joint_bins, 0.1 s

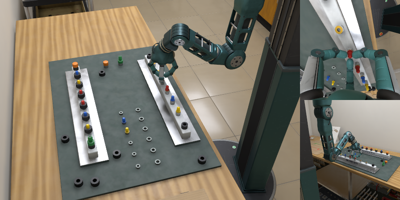R joints -14 -1 129 -31 -99 -140, 383 19 945, 0 0 -100, -78 62 0, 14, tips 0 -16 136, 13 8 136, -13 7 137. Torso joints 751. Base. Camera 468 1140 1804, -2 -75 -66, -100 3 0

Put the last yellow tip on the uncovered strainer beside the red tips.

123 134 127 125 122 128 42 128 128 128 128 128 128 128 128 128 128 128 128 128
